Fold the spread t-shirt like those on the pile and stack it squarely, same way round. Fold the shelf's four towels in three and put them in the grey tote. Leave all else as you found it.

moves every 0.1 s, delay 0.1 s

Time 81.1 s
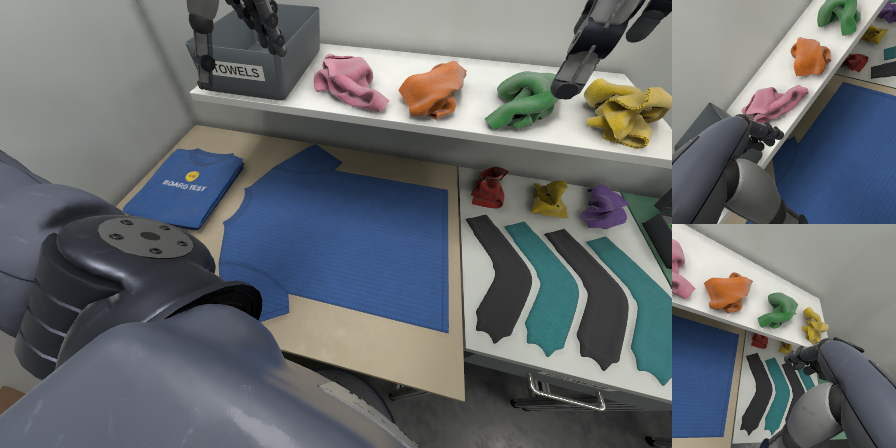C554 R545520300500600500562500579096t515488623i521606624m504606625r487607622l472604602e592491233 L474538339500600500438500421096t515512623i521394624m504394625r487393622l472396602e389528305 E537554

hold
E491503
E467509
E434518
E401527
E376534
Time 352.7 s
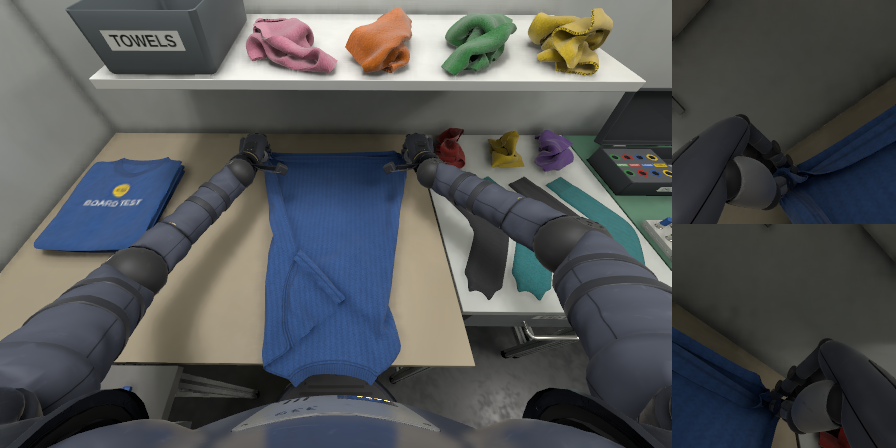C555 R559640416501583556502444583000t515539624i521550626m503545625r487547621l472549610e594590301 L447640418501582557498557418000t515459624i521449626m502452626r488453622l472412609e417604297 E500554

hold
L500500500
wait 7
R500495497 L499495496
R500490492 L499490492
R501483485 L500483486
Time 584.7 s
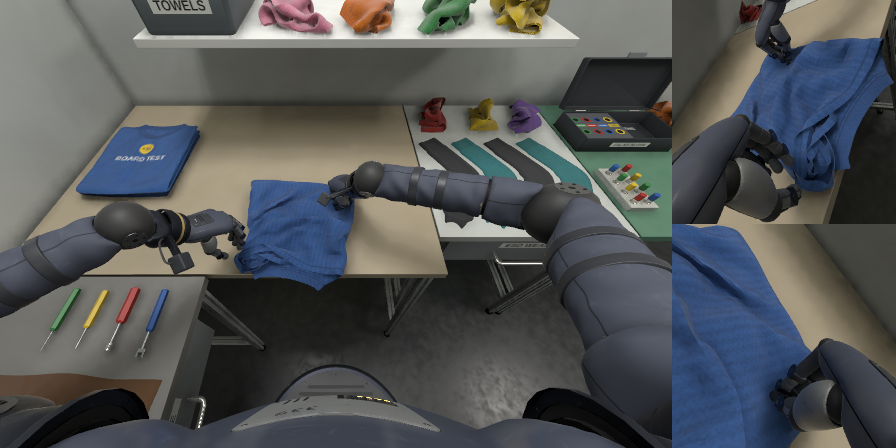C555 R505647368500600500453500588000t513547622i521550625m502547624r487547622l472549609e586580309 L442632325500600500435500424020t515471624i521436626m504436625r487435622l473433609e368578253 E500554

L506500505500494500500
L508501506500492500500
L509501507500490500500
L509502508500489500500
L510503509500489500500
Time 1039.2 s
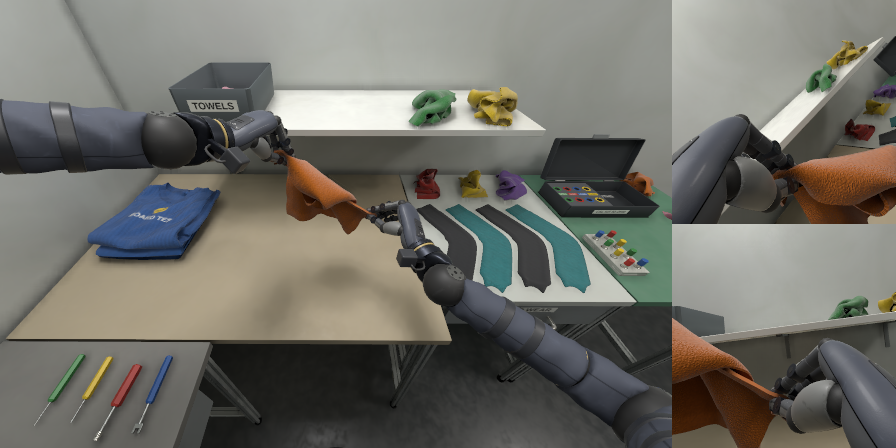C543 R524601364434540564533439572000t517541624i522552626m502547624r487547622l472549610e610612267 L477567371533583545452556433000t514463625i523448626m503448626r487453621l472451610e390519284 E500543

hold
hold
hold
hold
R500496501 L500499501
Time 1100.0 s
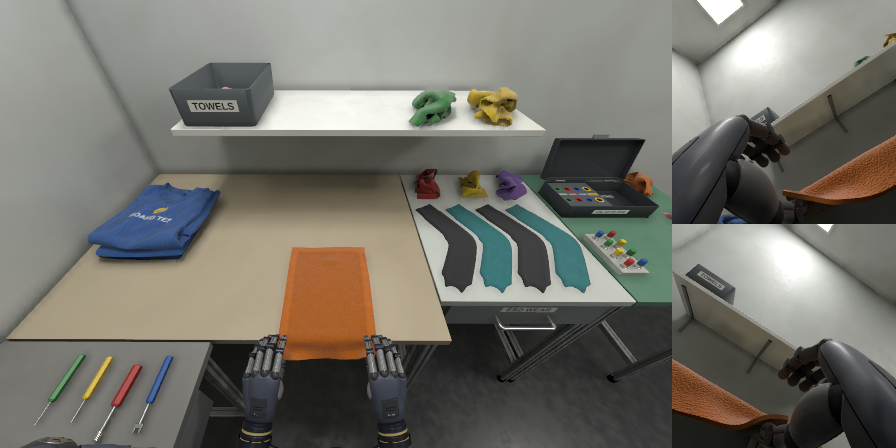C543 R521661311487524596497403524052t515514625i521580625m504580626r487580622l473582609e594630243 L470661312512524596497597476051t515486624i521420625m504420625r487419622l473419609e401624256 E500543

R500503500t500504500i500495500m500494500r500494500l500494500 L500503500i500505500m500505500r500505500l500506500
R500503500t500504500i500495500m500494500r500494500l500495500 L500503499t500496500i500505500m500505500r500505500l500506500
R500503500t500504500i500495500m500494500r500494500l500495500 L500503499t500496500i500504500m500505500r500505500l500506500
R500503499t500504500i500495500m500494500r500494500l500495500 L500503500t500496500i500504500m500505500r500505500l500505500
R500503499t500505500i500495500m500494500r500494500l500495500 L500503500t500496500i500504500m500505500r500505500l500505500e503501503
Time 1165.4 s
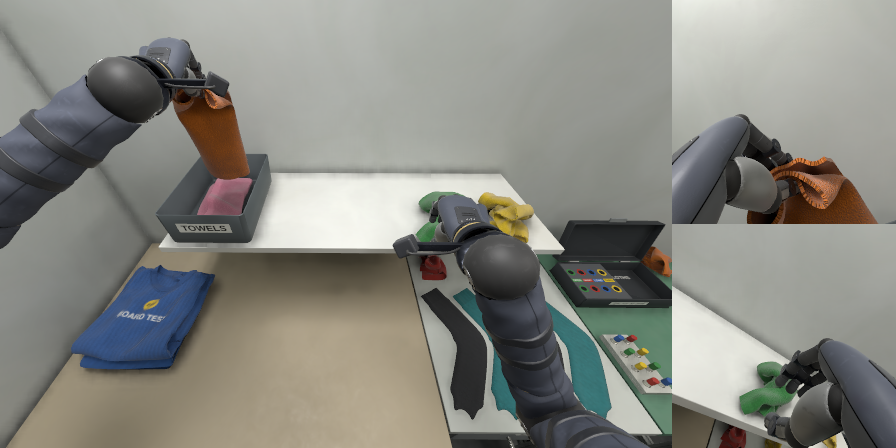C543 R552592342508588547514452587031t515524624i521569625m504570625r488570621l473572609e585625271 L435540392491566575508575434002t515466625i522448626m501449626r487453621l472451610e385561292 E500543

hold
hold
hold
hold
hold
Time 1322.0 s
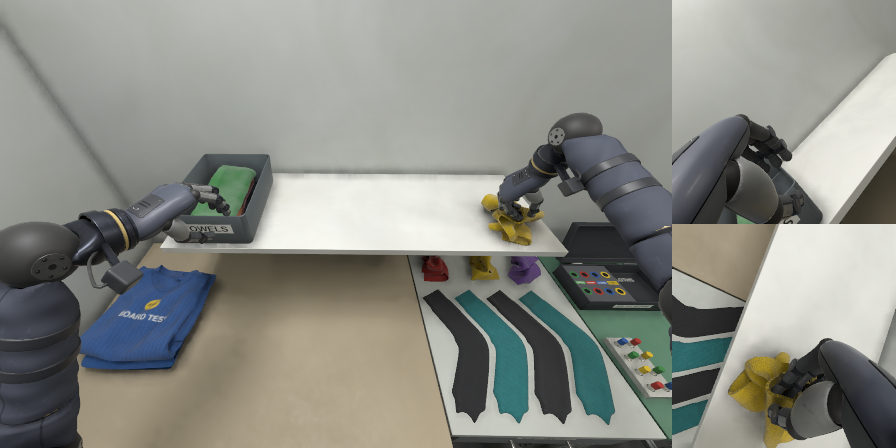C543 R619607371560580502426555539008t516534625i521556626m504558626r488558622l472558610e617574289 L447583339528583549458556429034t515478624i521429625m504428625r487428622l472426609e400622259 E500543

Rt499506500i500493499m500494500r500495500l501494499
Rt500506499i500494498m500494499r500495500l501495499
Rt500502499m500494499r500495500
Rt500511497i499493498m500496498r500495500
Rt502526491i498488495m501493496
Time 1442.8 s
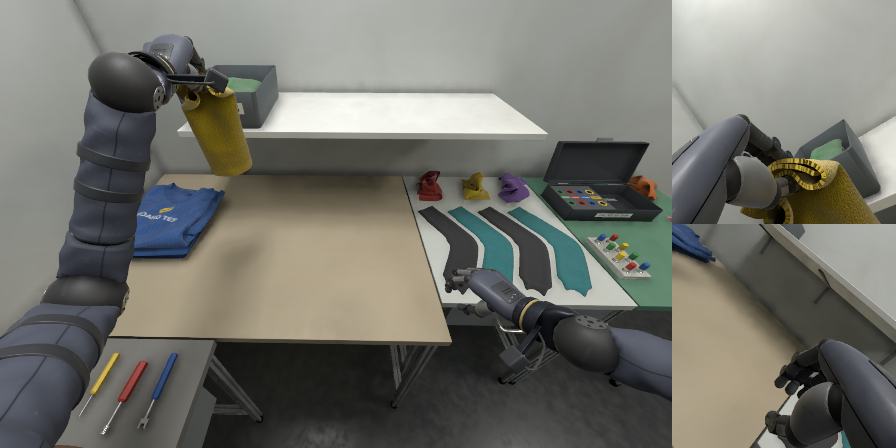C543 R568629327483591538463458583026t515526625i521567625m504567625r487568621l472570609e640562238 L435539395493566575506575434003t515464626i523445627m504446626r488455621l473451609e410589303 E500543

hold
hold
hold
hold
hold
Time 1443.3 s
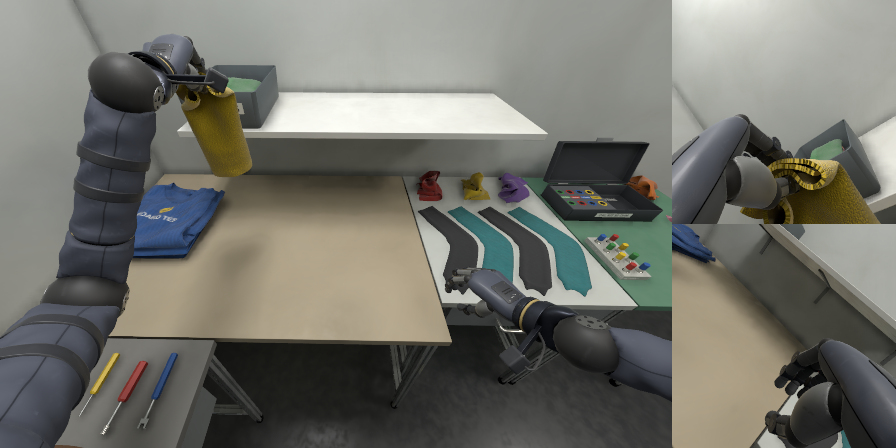C543 R568629327483591538463458583026t515526625i521567625m504567625r487568621l472570609e640562238 L435539395493566575506575434003t515464626i523445627m504446626r488455621l473451609e410589303 E500543

hold
hold
hold
hold
hold
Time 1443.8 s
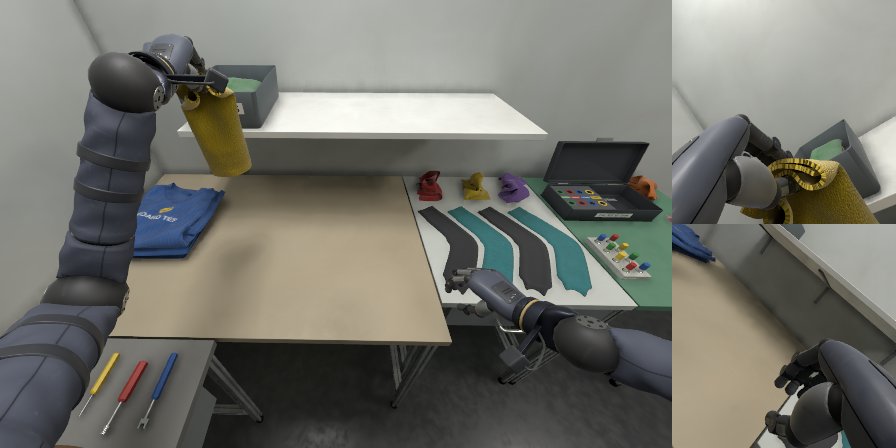C543 R568629327483591538463458583026t515526625i521567625m504567625r487568621l472570609e640562238 L435539395493566575506575434003t515464626i523445627m504446626r488455621l473451609e410589303 E500543

hold
hold
hold
hold
Le497498499
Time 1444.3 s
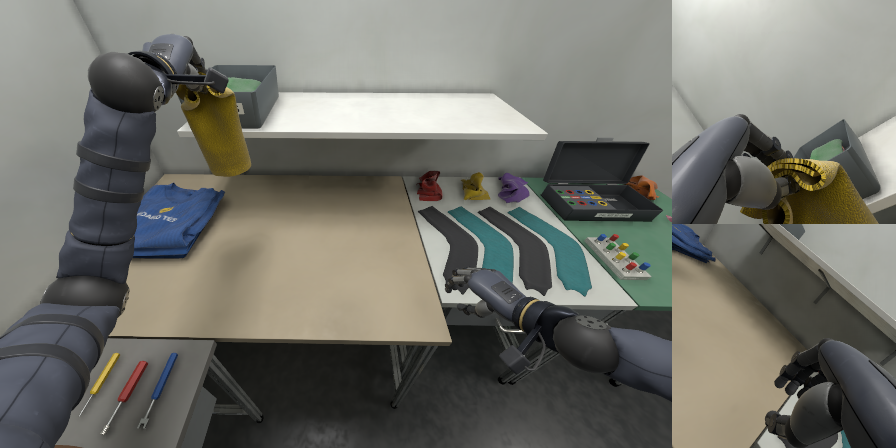C543 R568629327483591538463458583026t515526625i521567625m504567625r487568621l472570609e640562238 L435539395493566575506575434003t515464626i523445627m504446626r488455621l473451609e410589303 E500543

R500497500 L500497500
R500492500e500492500 L500492499e499492500
R500486500e500486500 L501487499e500487500
R500481500e500481500 L500481499e500482500
R500478499e500478500 L500477500e500478501
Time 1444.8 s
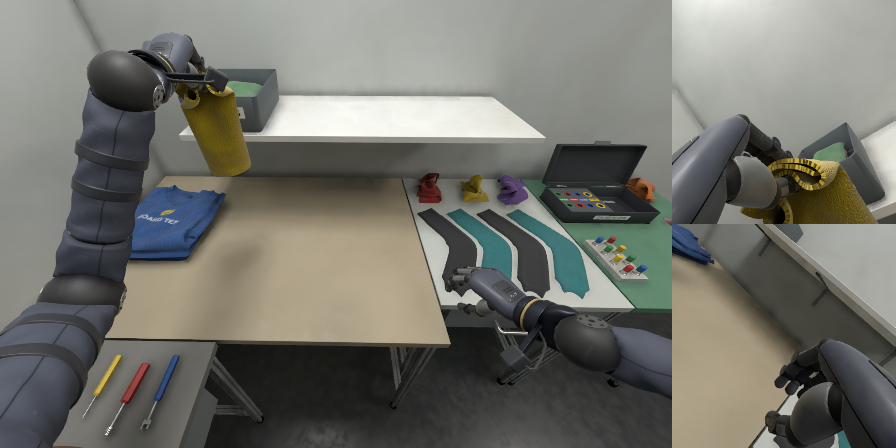C543 R569628327483591538463458583026t515526625i521567625m504567625r487568621l472570609e640563238 L435538394493566575506575434003t515464626i523445627m504446626r488455621l473451609e409589303 E500543

R500474500e500476499 L500474500e501475502
R500476500e500478500 L500477500e500478501
R500480499e500480500 L500479500e500480500
R500480500e500480500 L500480500e500480500
R500481500e500480500 L500480499e500480499
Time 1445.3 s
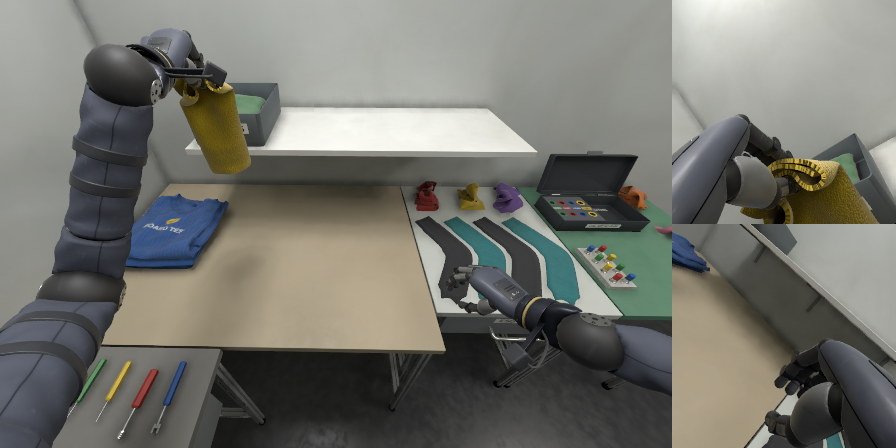C543 R569626327483591538463458583026t515526625i521567625m504567625r487568621l472570609e640561238 L435537395493566575506575434003t515464626i523445627m504446626r488455621l473451609e409587304 E500543

R500478500e500479500 L500479499e500479500
R500479499e500480500 L500479500e500480500
R500481500e500481500 L500481500e500481500
R500481500e500481501 L500480500e500481500
R500481500e500481501 L500481500e500481500
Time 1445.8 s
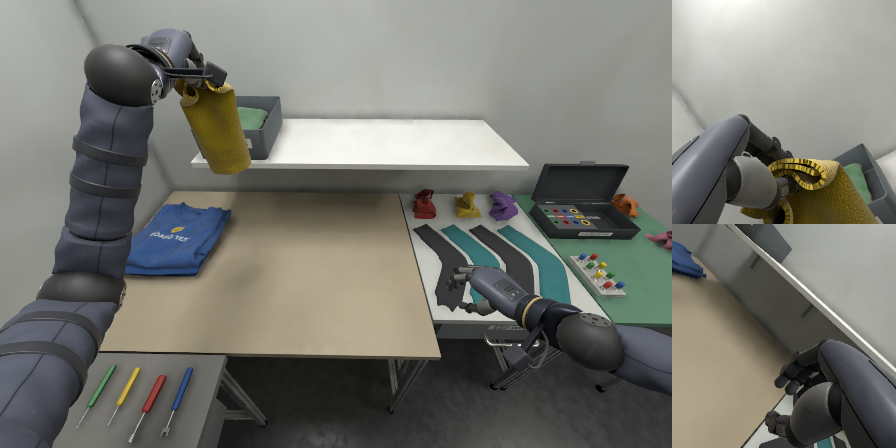C543 R569627327483591538463458583026t515526625i521567625m504567625r487568621l472570609e640562238 L435537395493566575506575434003t515464626i523445627m504446626r488455621l473451609e409588304 E500543

R500481500e500481500 L500481500e500481500
R500481500e500481500 L500481499e500481500
R500481500e500481500 L500480499e500481500
R500481500e500481500 L500481500e500481500
R499482499e500482500 L500482500e500481499
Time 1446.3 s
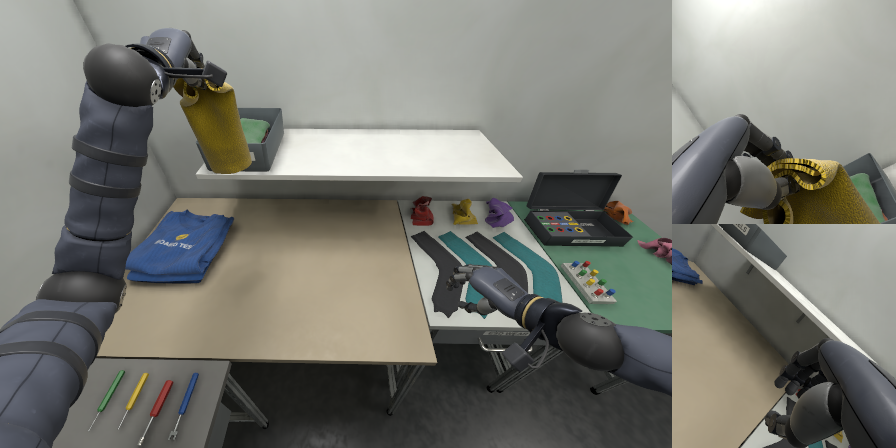C543 R569627327483591538463458583026t515526625i521567625m504567625r487568621l472570609e640562238 L435537395493566575506575434003t515464626i523445627m504446626r488455621l473451609e409588304 E500543

R499481499e500480500 L500481500e500480499
R500482500e500481501 L500481499e499481498
R500485501e500484501 L500486499e499484498
R500492500 L500492500e500491499
Le500497500
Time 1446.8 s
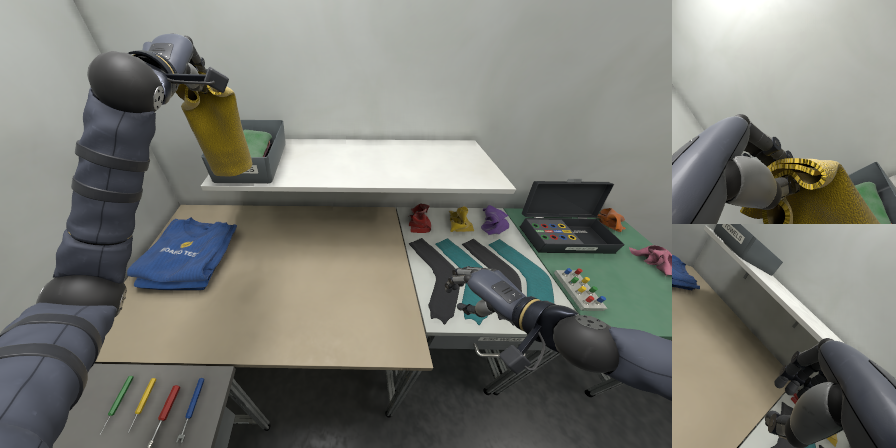C543 R568629327483591538463458583026t515526625i521567625m504567625r487568621l472570609e640563239 L436539395493566575506575434003t515464626i523445627m504446626r488455621l473451609e409589303 E500543

hold
R500499500
hold
hold
hold
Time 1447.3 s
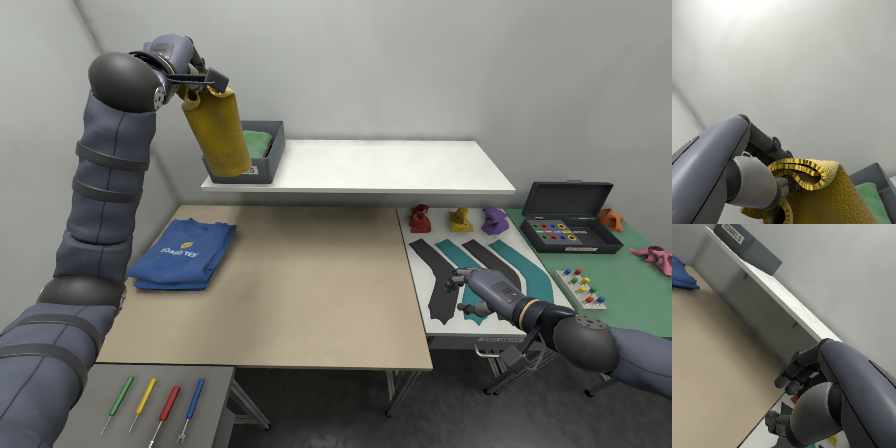C543 R568629327483591538463458583026t515526625i521567625m504567625r487568621l472570609e640562238 L435539395493566575506575434003t515464626i523445627m504446626r488455621l473451609e409588303 E500543

hold
B506500500
B516500500
B528500500
B540500500
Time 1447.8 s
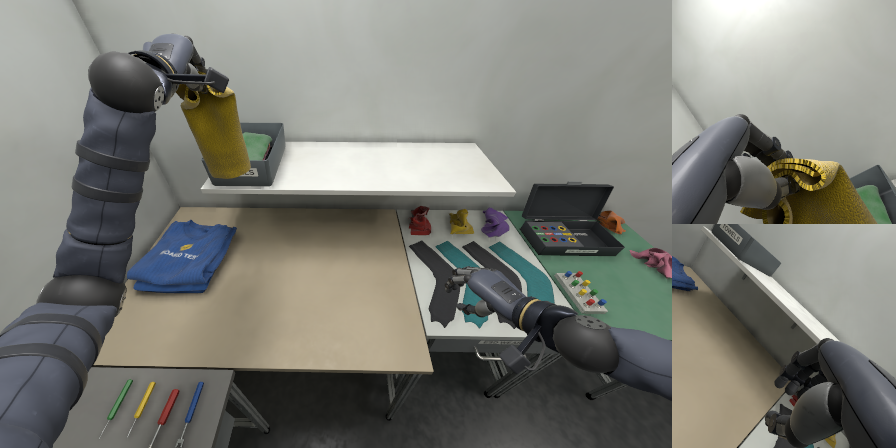C543 R568628327483591539463458583026t515526625i521567625m504567625r487568621l472570609e640562239 L436538395493566575506575435003t515464626i523445627m504446626r488455621l473451609e409588304 E500543

B550500501
B557500501
B561500501
B563500500
B562500500
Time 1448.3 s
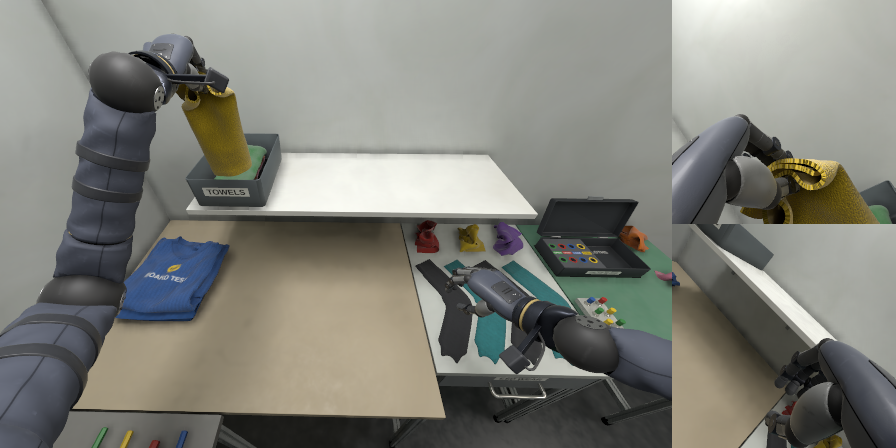C543 R568629326483591538463458583026t515526625i521567625m504567625r487568621l472570609e640562235 L435539395493566575506575434003t515464626i523445627m504446626r488455621l473451609e409588299 E500543

B559500500
B553500501
B546500501
B536500500
B524500500
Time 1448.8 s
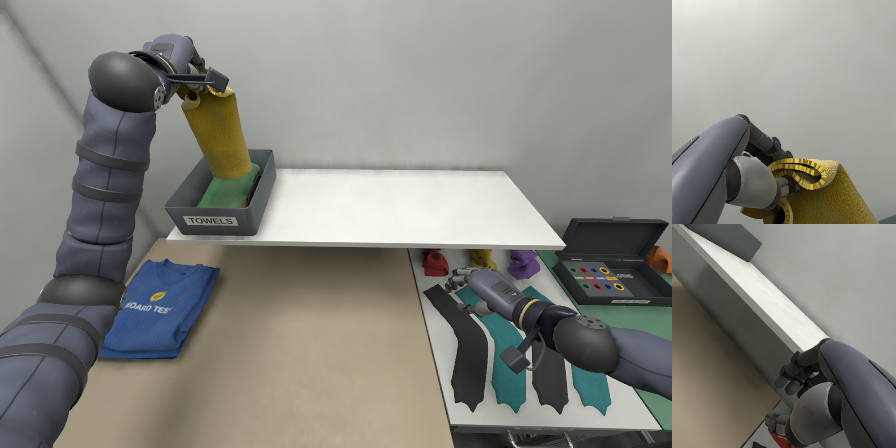C543 R568629326483591538463459583026t515526625i521567625m504567625r487568621l472570609e640562237 L436539395493566574506575434003t515464626i523445627m504446626r488455621l473451609e409588301 E500543

B511500500
hold
hold
hold
hold
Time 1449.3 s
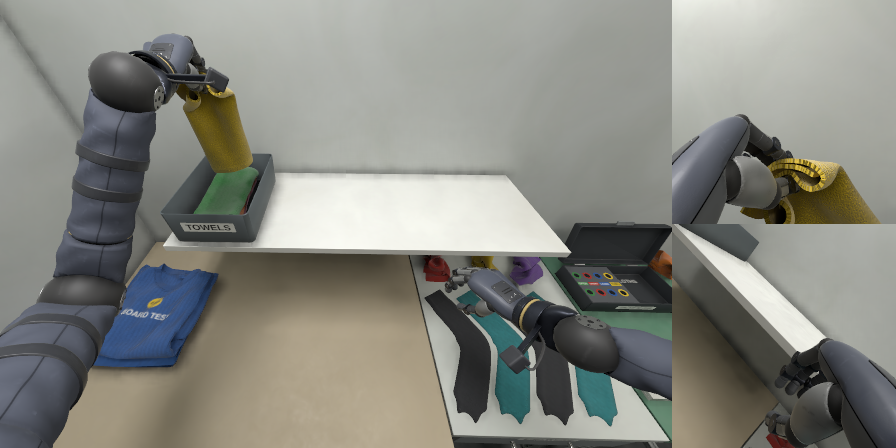C543 R568628327483591538463458583026t515526625i521567625m504567625r487568621l472570609e640562239 L436538395493566575506575434003t515464626i523445627m504446626r488455621l473451609e409588304 E500543

hold
hold
hold
hold
hold
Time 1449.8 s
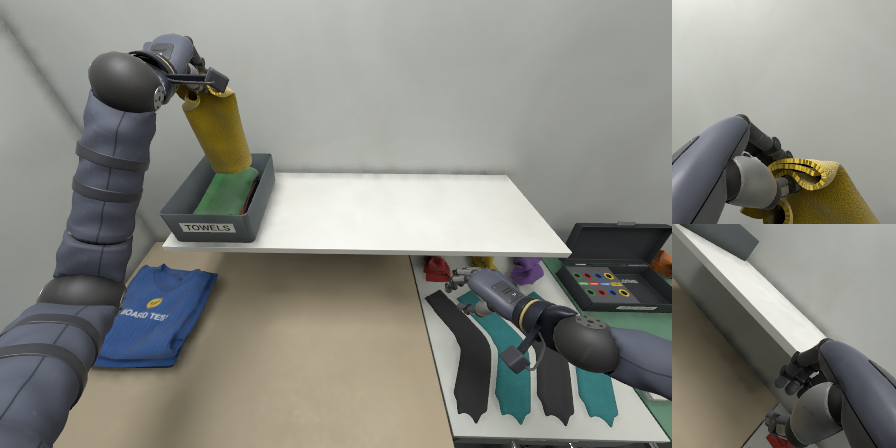C543 R568629326483591538463458583026t515526625i521567625m504567625r487568621l472570609e640562238 L436539395493566575506575434003t515464626i523445627m504446626r488455621l473451609e409588302 E500543

hold
hold
hold
hold
hold
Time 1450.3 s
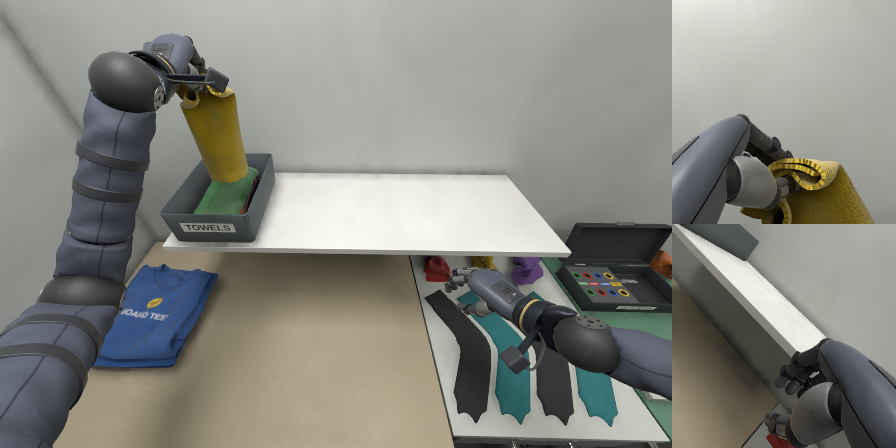C543 R568629327483591538463458583026t515526625i521567625m504567625r487568621l472570609e640562238 L436539395493566575506575434003t515464626i523445627m504446626r488455621l473451609e409588303 E500543

hold
hold
hold
hold
hold
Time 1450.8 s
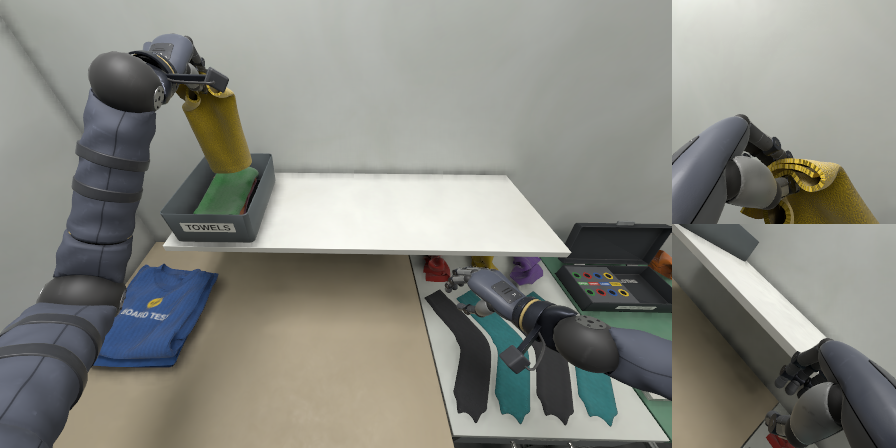C543 R568628327483591538463458583026t515526625i521567625m504567625r487568621l472570609e640562239 L436539395493566575506575434003t515464626i523445627m504446626r488455621l473451609e409588303 E500543

hold
hold
hold
hold
hold
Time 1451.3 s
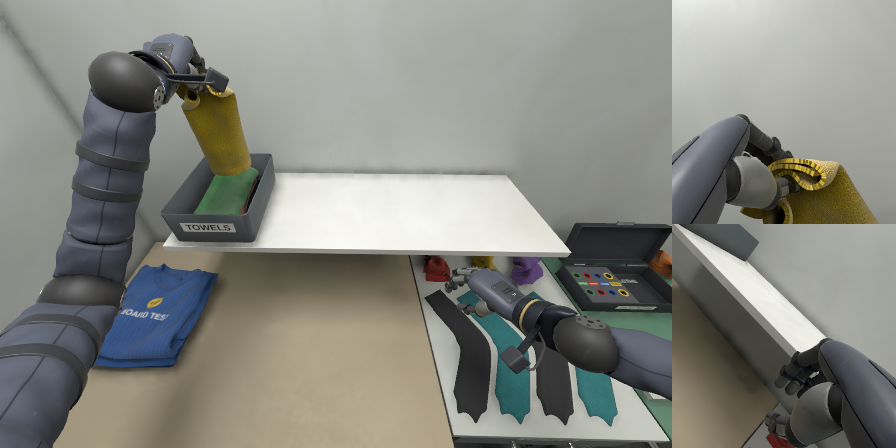C543 R568628327483591538463458583026t515526625i521567625m504567625r487568621l472570609e640562239 L436539395493566575506575434003t515464626i523445627m504446626r488455621l473451609e409588303 E500543

hold
hold
hold
hold
hold
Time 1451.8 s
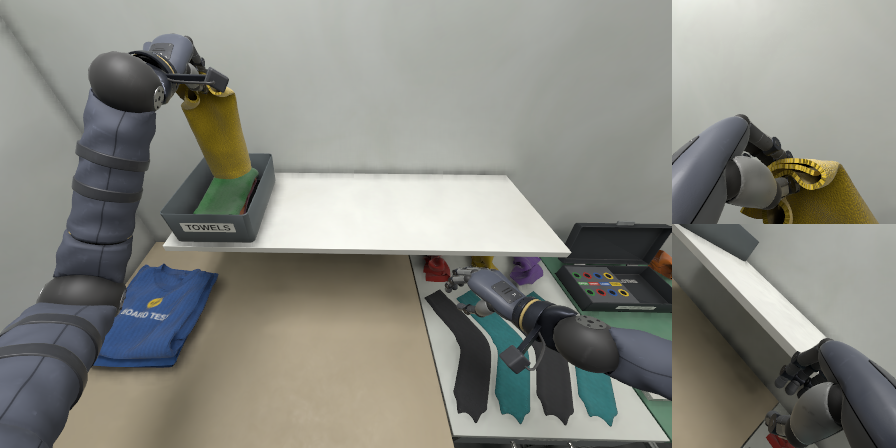C543 R568628327483591538463458583026t515526625i521567625m504567625r487568621l472570609e640562239 L436539395493566575506575434003t515464626i523445627m504446626r488455621l473451609e409588303 E500543

hold
hold
hold
hold
hold
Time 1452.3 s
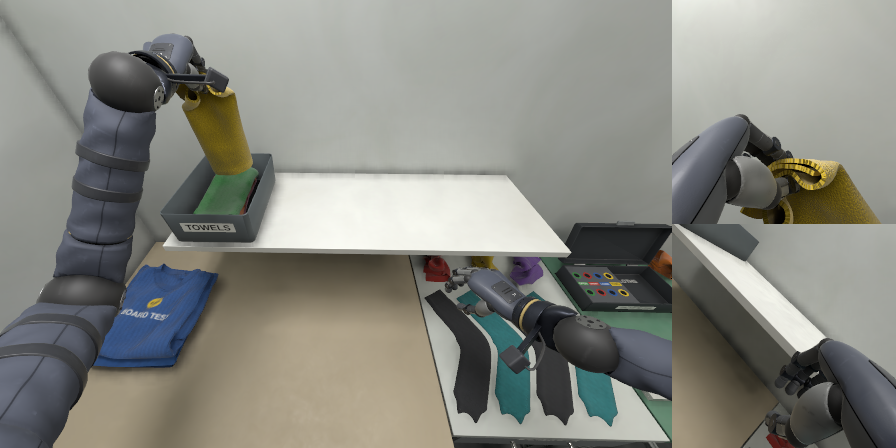C543 R568628327483591538463458583026t515526625i521567625m504567625r487568621l472570609e640562238 L436539395493566575506575434003t515464626i523445627m504446626r488455621l473451609e409588303 E500543

hold
hold
hold
hold
hold
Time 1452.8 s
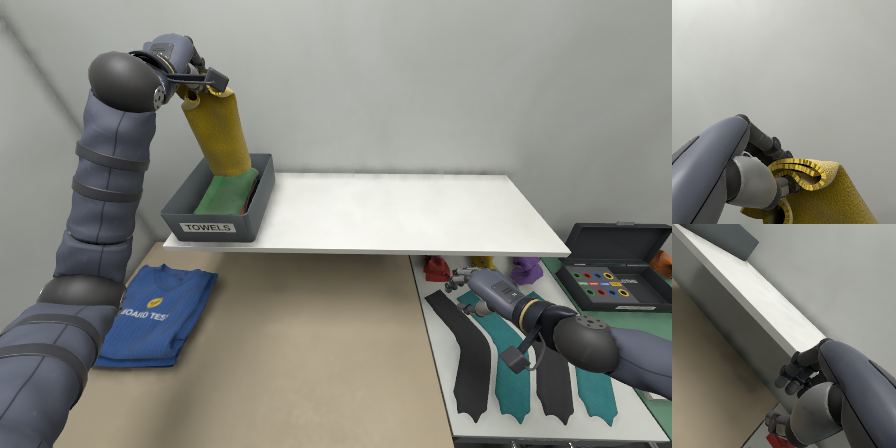C543 R568628327483591538463458583026t515526625i521567625m504567625r487568621l472570609e640562238 L436539395493566575506575434003t515464626i523445627m504446626r488455621l473451609e409588303 E500543

hold
hold
hold
hold
hold
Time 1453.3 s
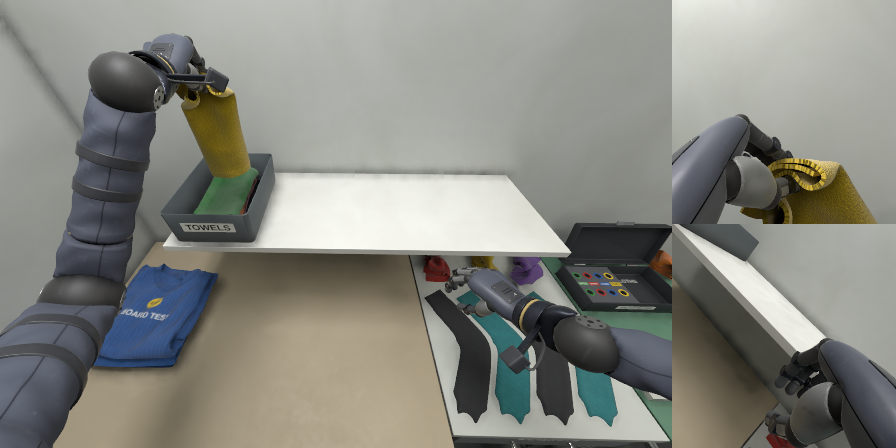C543 R568628327483591538463458583026t515526625i521567625m504567625r487568621l472570609e640562238 L436539395493566575506575434003t515464626i523445627m504446626r488455621l473451609e409588303 E500543

hold
hold
hold
hold
hold
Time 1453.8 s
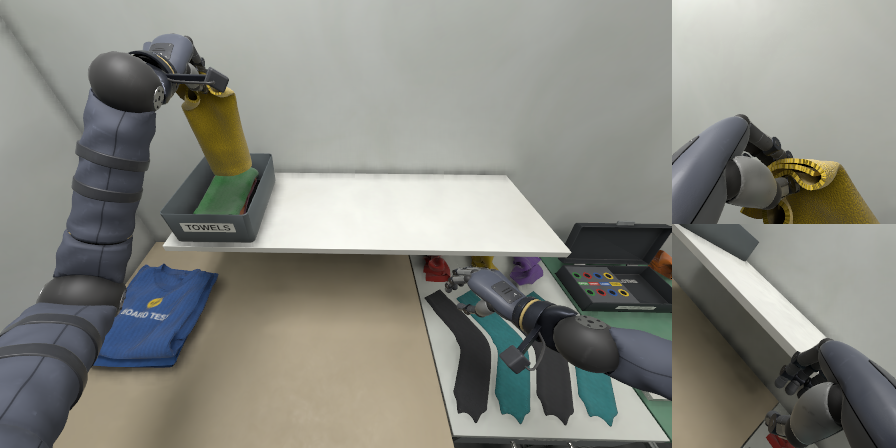C543 R568628327483591538463458583026t515526625i521567625m504567625r487568621l472570609e640562238 L436539395493566575506575434003t515464626i523445627m504446626r488455621l473451609e409588303 E500543

hold
hold
hold
L498500502
L496500504500501500500
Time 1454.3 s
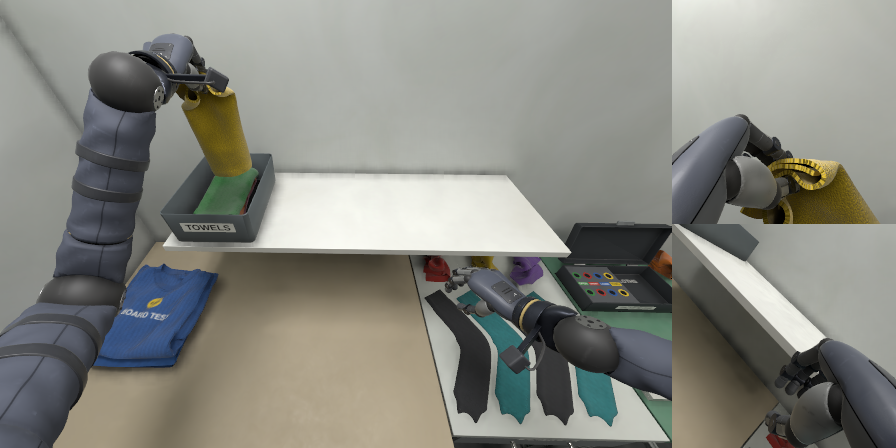C543 R568628327483591538463458583026t515526625i521567625m504567625r487568621l472570609e640562238 L435539395493566575506575434003t515464626i523445627m504446626r488455621l473451609e409588303 E500543

L494501508499501500500
L492502511499502500500
L491503513499502500500
L490504514499502500500
L490505515499503499500
